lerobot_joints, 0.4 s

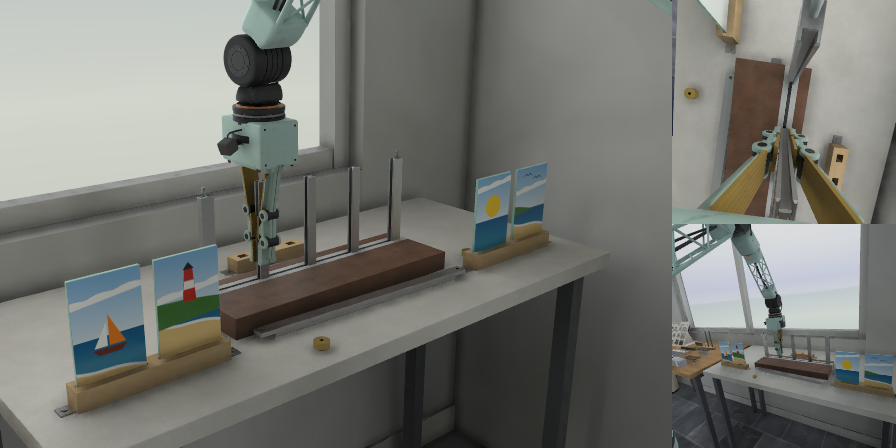R joints -8 55 90 0 35 -82, 887 118 91, 0 0 -100, 100 0 0, 13. Torso joints 219. Base. Camera -198 885 567, 72 -62 -31, -65 -76 1
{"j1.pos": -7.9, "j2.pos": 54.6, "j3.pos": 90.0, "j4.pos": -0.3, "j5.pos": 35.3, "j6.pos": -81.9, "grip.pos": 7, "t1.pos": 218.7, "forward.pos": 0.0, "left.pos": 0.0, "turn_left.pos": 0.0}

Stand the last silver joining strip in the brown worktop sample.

{"j1.pos": -7.9, "j2.pos": 55.1, "j3.pos": 90.1, "j4.pos": -0.3, "j5.pos": 34.7, "j6.pos": -81.8, "grip.pos": 0, "t1.pos": 218.7, "forward.pos": 0.1, "left.pos": 0.0, "turn_left.pos": 0.0}
